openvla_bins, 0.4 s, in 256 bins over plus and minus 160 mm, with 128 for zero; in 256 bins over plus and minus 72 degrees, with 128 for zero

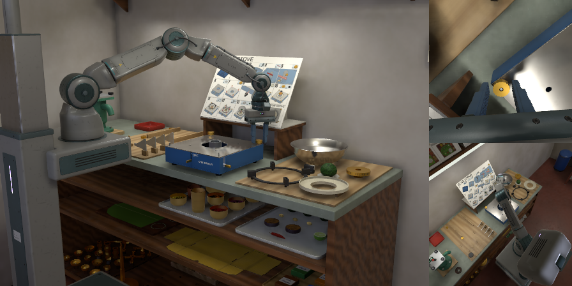R 174 -13 1849, 0 97 24, -96 6 -26, 36. Base. Camera 508, 0 -97 -23

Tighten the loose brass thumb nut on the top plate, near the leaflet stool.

128 128 129 128 65 113 84 128 128 128
